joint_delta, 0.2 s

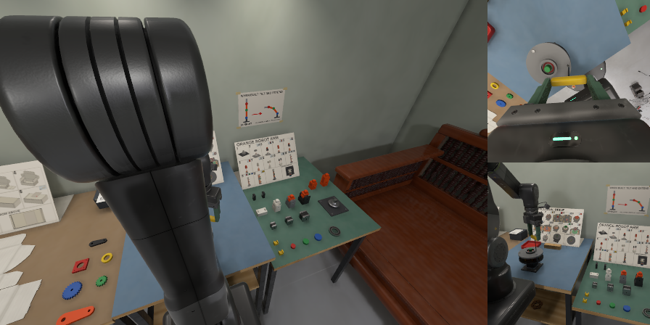R joints -4 8 117 0 55 -143, 343 -47 225, 0 0 -100, -54 -84 0, 71. Torso joints 482. Base. Camera -87 -29 740, 77 -27 -58, -33 -94 0

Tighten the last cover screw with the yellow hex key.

R499503502500495503490 B500500500
